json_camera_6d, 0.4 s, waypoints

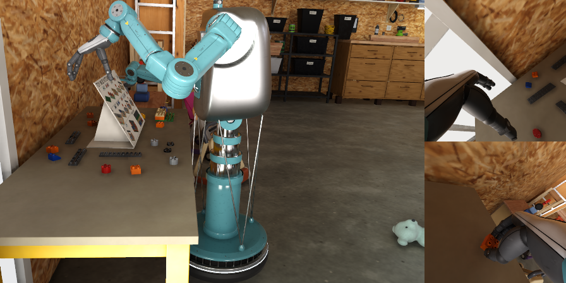R -494 -228 2073, -5 95 31, -50 -29 82, 26, tips 15 27 124, 21 67 125, 4 68 125. L -390 -210 1179, -5 95 30, 98 0 17, 96, tips 15 12 123, 21 -106 124, 4 -106 125. Base. Camera 1223, 5 -95 -31
{"right": {"position": [-0.494, -0.228, 2.073], "rotation": [-0.864, 0.116, -0.490, -0.502, -0.289, 0.815], "gripper": 0.026, "thumb": [0.015, 0.027, 0.124], "index": [0.021, 0.067, 0.125], "middle": [0.004, 0.068, 0.125]}, "left": {"position": [-0.390, -0.210, 1.179], "rotation": [-0.166, -0.308, 0.937, 0.985, -0.003, 0.173], "gripper": 0.096, "thumb": [0.015, 0.012, 0.123], "index": [0.021, -0.106, 0.124], "middle": [0.004, -0.106, 0.125]}, "base": [0.000, 0.000, 0.000]}

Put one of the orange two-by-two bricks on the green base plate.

{"right": {"position": [-0.494, -0.240, 2.070], "rotation": [-0.864, 0.117, -0.489, -0.501, -0.288, 0.816], "gripper": 0.011, "thumb": [0.017, 0.047, 0.118], "index": [0.020, 0.053, 0.121], "middle": [0.004, 0.061, 0.123]}, "left": {"position": [-0.390, -0.210, 1.179], "rotation": [-0.166, -0.308, 0.937, 0.985, -0.003, 0.173], "gripper": 0.096, "thumb": [0.015, 0.012, 0.123], "index": [0.021, -0.106, 0.124], "middle": [0.004, -0.106, 0.125]}, "base": [0.000, 0.000, 0.000]}
